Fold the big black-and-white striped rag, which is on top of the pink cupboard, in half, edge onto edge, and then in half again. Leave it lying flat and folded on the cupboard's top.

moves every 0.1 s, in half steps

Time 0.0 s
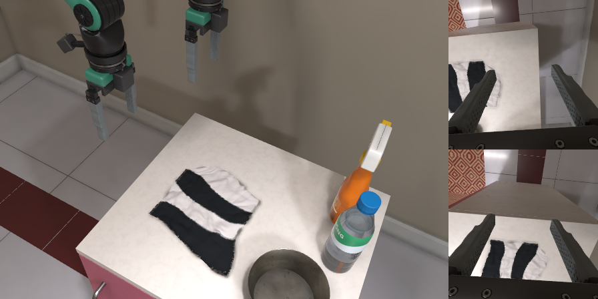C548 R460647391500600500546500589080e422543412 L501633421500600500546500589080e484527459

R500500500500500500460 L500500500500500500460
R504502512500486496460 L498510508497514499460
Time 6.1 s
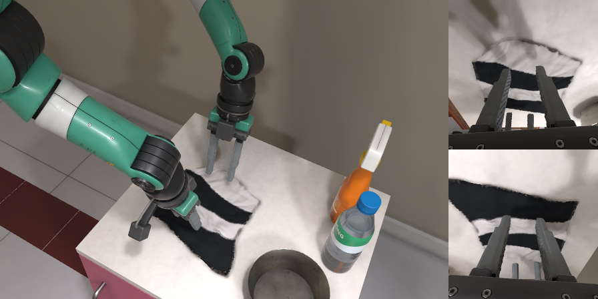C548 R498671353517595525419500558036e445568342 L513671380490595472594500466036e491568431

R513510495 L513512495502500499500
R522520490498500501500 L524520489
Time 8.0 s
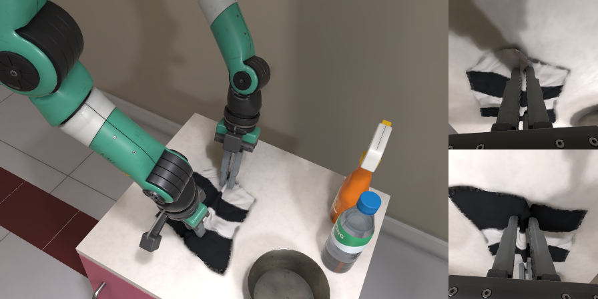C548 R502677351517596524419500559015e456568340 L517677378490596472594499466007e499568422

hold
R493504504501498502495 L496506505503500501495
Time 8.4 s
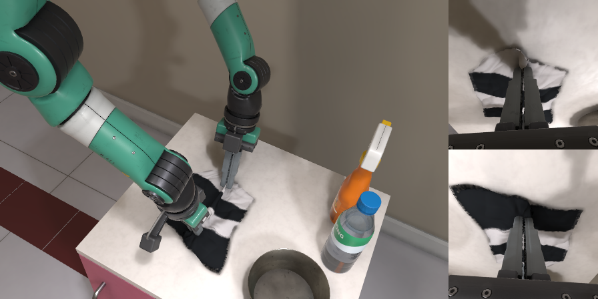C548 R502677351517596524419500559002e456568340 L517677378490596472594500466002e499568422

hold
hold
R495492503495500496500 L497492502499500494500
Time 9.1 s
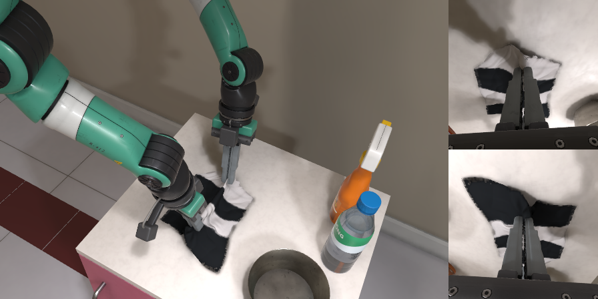C548 R503671350523596516419510558002e445569342 L518671378500596471593490466002e492569430

R554410470473502472500 L553410473492498461500
R566416466473504472500 L564416467492496461500
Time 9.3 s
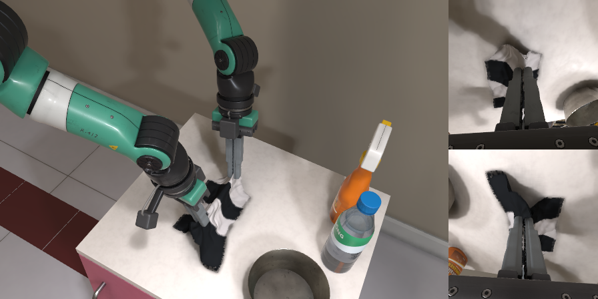C548 R506664348530595510421520558002e439568342 L521664376509595469592480466002e489568435

R571428463473504472500 L569428464490496462500
R564448467476504472500 L563448465492496465500
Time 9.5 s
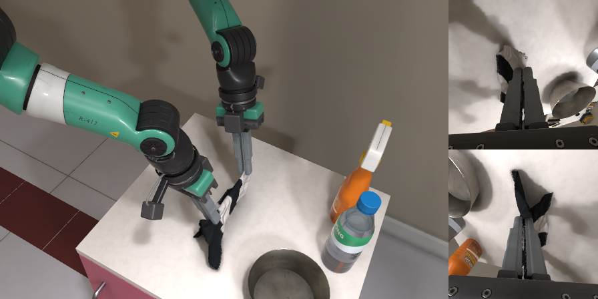C548 R512658346537593502423530557002e437568341 L526658373519593467590470468002e487568437

R552468474478502478500 L551468472492496470500
R531484483487502484500 L533482482496498480500
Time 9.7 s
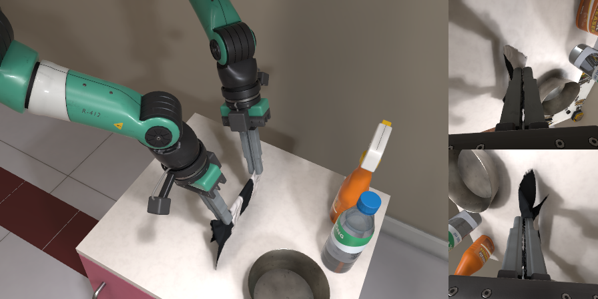C548 R516655343544590496426538555002e437568341 L531655371528590466587462469002e488568437

L517492490
R507498496
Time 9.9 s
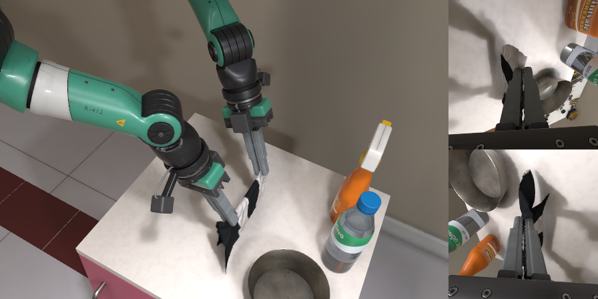C548 R518654342546588494427542554002e437568341 L533654370532588465585458470002e488568437

hold
hold
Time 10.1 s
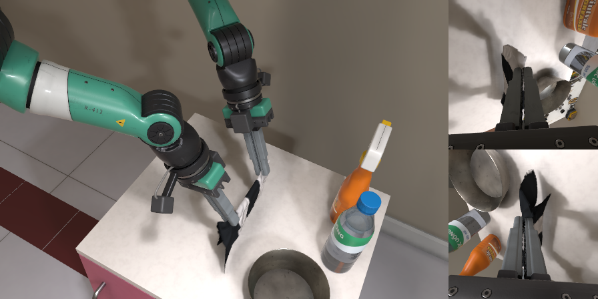C548 R518654342547588494428542554002e437568341 L533654370532588465585457470002e488568437

hold
hold
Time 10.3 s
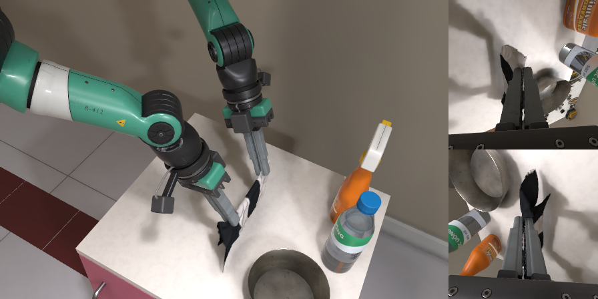C548 R518654342547588494428542554002e437568341 L533654370532588465585457470002e488568437

L501502502
hold
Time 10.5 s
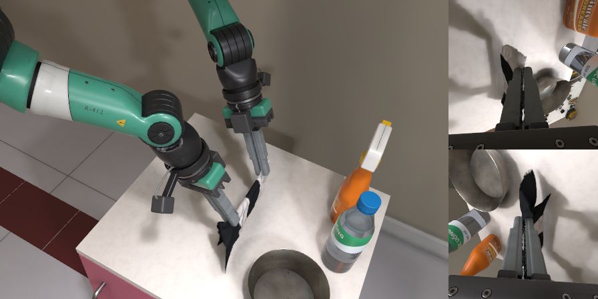C548 R518654342547588494428542554002e437568341 L533654370532588465585457470002e488568437

L501502502
hold
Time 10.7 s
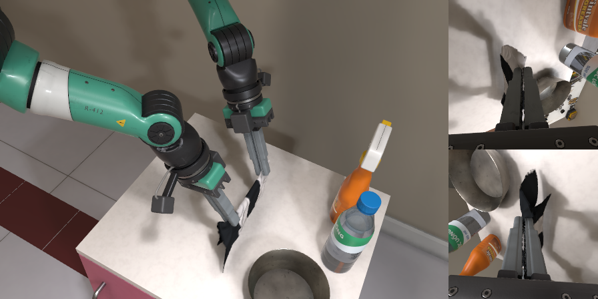C548 R518654342547588494428542554002e437568341 L533654370532588465585457470002e488568437

hold
hold
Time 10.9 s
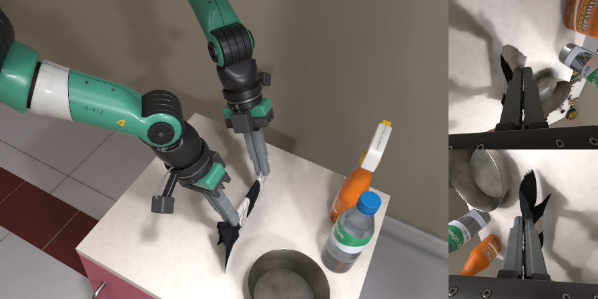C548 R518654342547588494428542554002e437568341 L533654370532588465585457470002e488568437

hold
hold
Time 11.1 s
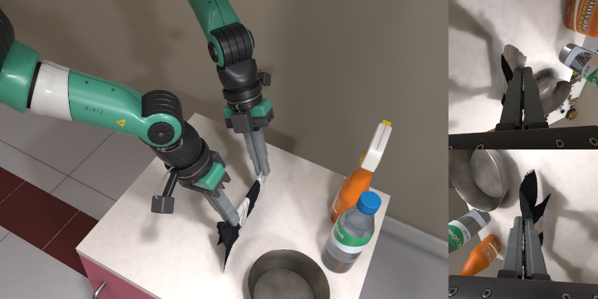C548 R518654342547588494428542554002e437568341 L533654370532588465585457470002e488568437

hold
hold
hold
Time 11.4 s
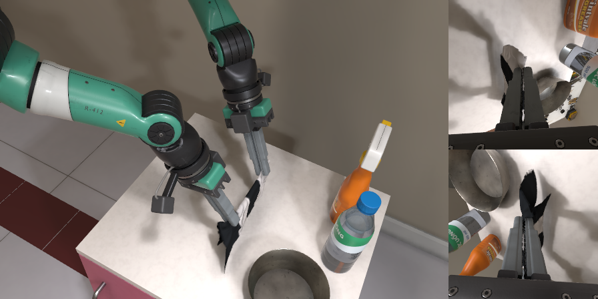C548 R518654342547588494428542554002e437568341 L533654370532588465585457470002e488568437

R489506504 L490506506
R476512511497500499500 L477512513
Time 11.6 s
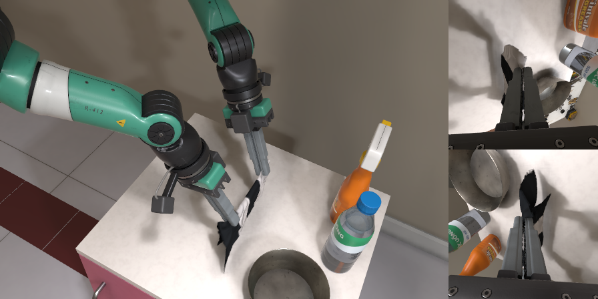C548 R518654342547588494428542554002e437568341 L533654370532588465585457470002e488568437

R457522522 L458522523499500498500
R443530529 L443530529
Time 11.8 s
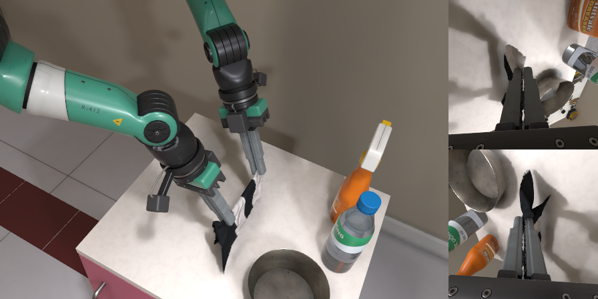C548 R516655343547588493428543554002e436568340 L531655371532588465585457470002e488568439

R434534534498500497500 L434534534498500497500
R431536536 L431536536497500495500
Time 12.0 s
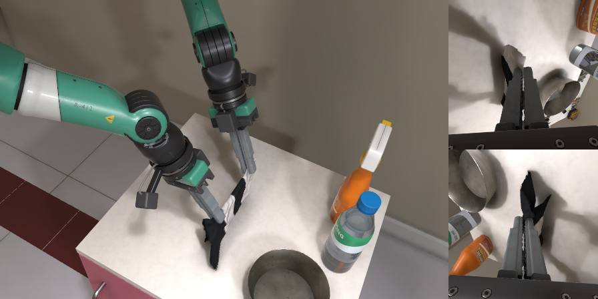C548 R511658346547588492428544554002e434567339 L526658374533588465585456470002e488567442

R433544535498500492500 L434542537496500493500
R436550533495500491500 L437550535496500493500
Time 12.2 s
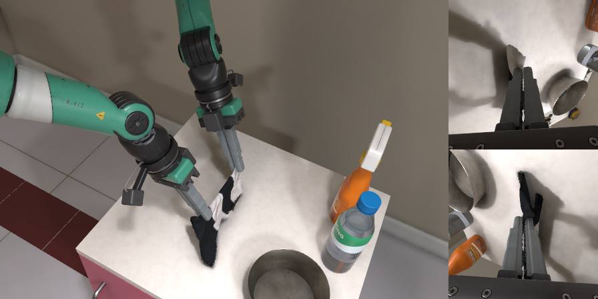C548 R505661349548587492428545553002e433567336 L520661377535587464584454471002e489567444

R441556530496500489500 L444556531495500491500
R449556528496500489500 L450558525494500490500
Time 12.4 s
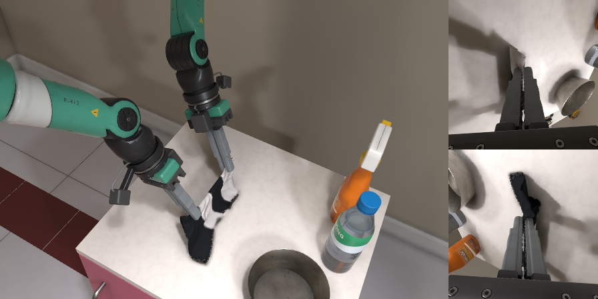C548 R501665351551585490430548552002e435567334 L516665380537585463583452471002e492567443

R460552522496500489500 L459552521492500490500
R471542518497500490513 L469542515492500490513
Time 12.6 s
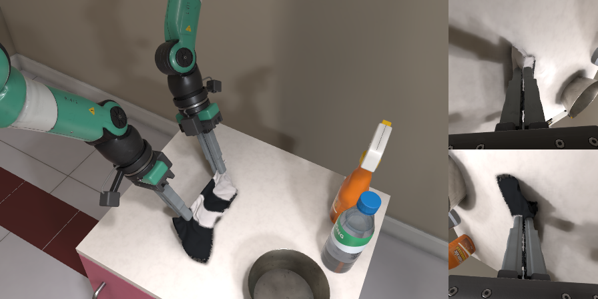C548 R497669353554584489431551552002e439568335 L512670381540583462581449472002e494568439

R484526509 L484526509
R497510502498502497524 L497510502498498497523
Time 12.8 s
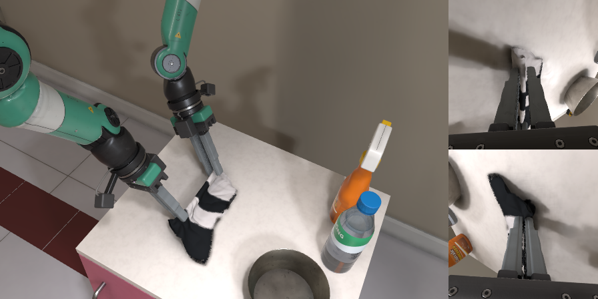C548 R495672354556582488432553551004e442568338 L510672382542582460580446473015e494568435

R503498496 L503500498
R505492497 L503494498
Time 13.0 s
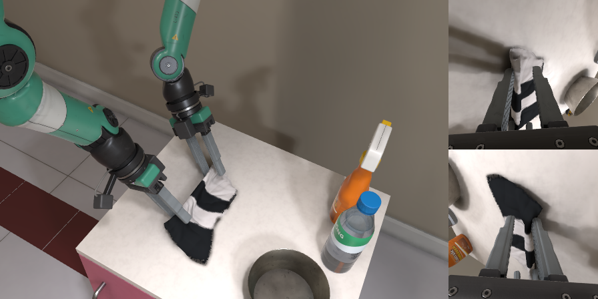C548 R495672354556582488433554551025e443568338 L510673382542581460579446473027e494568434

R499490498 L501490502
R492486502 L493486504
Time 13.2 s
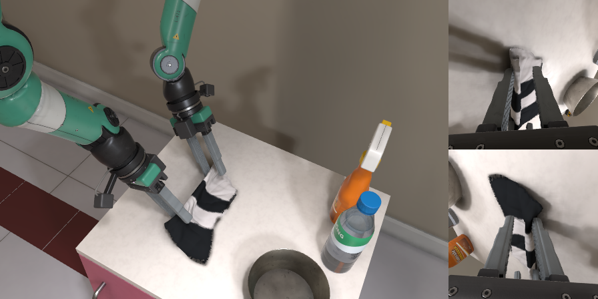C548 R496672354556582488433554551026e442568337 L511672382542581460580446473027e494568435

R486480508 L487480510
R480476509501500502512 L481476511501502502511
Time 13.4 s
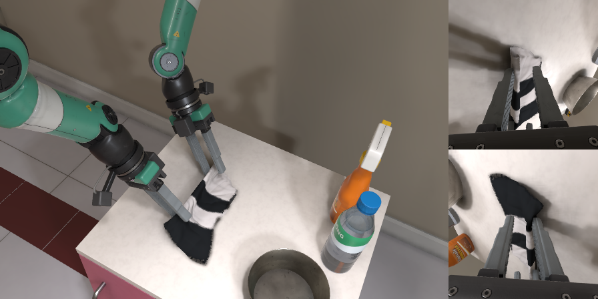C548 R495671354556582488433554551026e441568336 L510671383542581460580446473027e495568437

R482476512504500507500 L480476509502500508500
R486480517510500513500 L480478504506500515500
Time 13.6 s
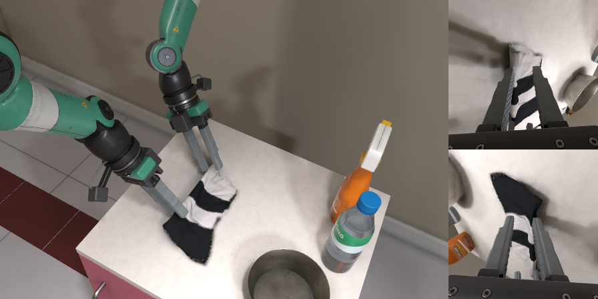C548 R493668355556582488433553552027e440568333 L508669384541582460580447473032e497568440

R496486521515498519500 L483484498508500523500
R503490521519498522500 L486490492508502527500
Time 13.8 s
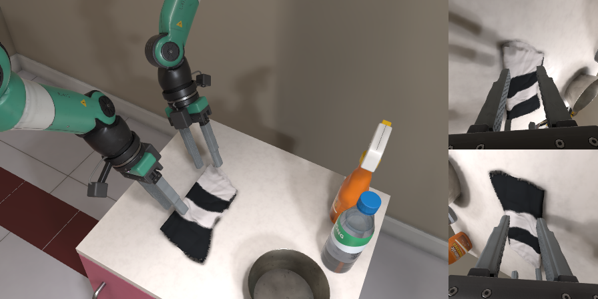C548 R492667357552585491430548553038e438567331 L507667384537585463583452472038e497567443

R510494522523498524500 L490494487508502530500
R515498523524498523500 L495498482507502533500
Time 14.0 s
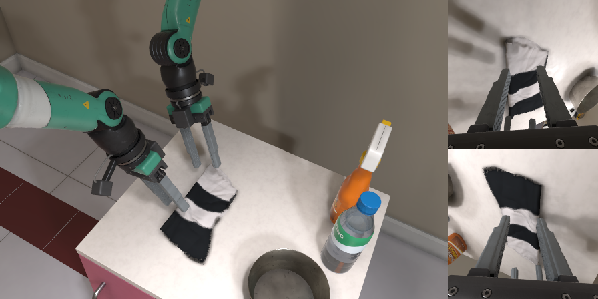C548 R492667358548588494428543555038e435567331 L506667383532588464586457471038e495567445

R521502525527498524500 L497500479505502534500
R525504525527496524500 L500504475504502537500
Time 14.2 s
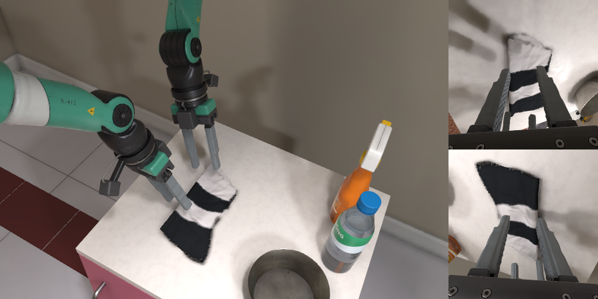C548 R494667360540592502425532558038e434567333 L505667382521592467590468470038e492567446

R529506523529496523500 L502506474503502537500
R531508522530494525500 L504510475503504537500
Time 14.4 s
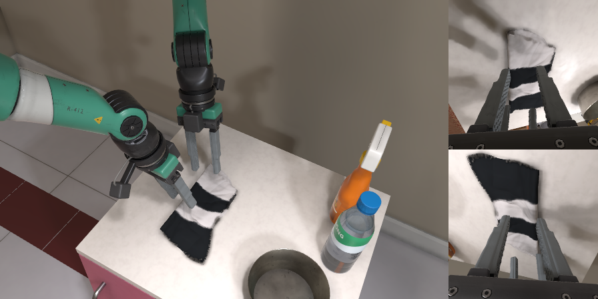C548 R496667362534594509423522559038e435568337 L506667380512594468592477469038e489567443

R531510519531494524500 L506510474502506540500
R531508519533494523500 L507510476500506541500
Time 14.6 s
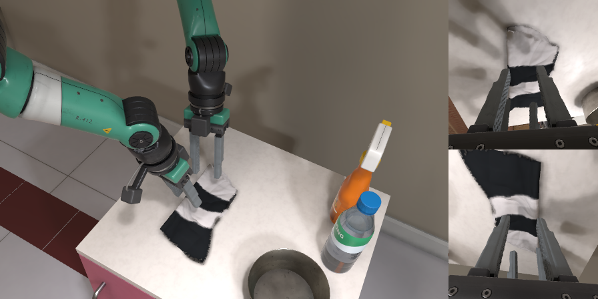C548 R498668363527595517421512560038e438568340 L506668378502595469594487468038e488568439

R524506514525494516500 L507506480499506530500
R514502508517496509500
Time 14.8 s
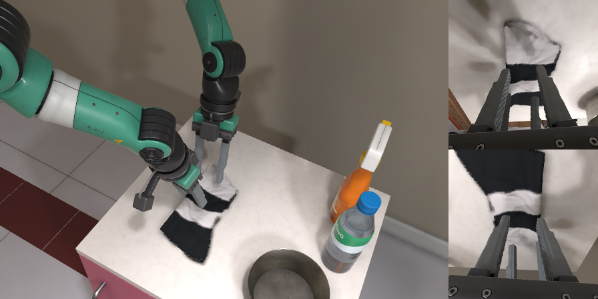C548 R500669364522594525420503559038e443568341 L507669376492594468594497467038e490568434

hold
hold
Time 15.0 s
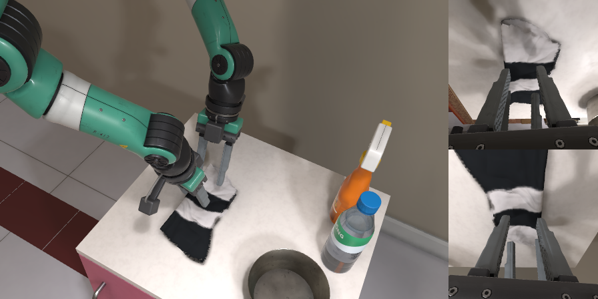C548 R501669365520594528419500559038e445568342 L507669376489594468594499466038e490568432

hold
L500500500500500500500
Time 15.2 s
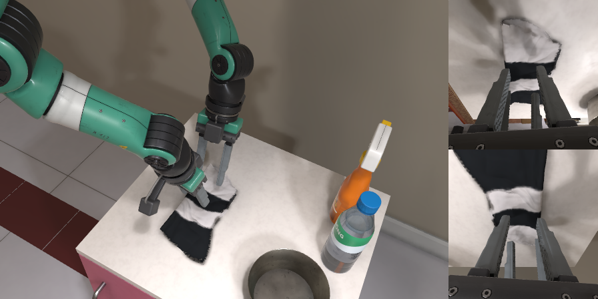C548 R501669365520594528419500558038e445568342 L507669376489594468594500466038e490568432

B500501498
B500502494
